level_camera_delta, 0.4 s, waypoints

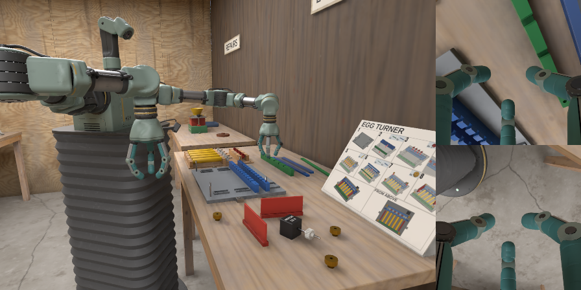R -191 222 708, 0 100 0, 15 0 -99, 37, tips 0 -26 146, 23 13 147, -23 13 147. L 237 312 1247, 0 100 0, 97 0 24, 47, tips 0 32 147, 27 -16 147, -27 -16 147. Base. Camera 387, 0 21 98, 100 2 0

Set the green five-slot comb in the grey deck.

R500500500500500500499i500500500m500500500 L540517557500500500499t500500500i500500500m500500500
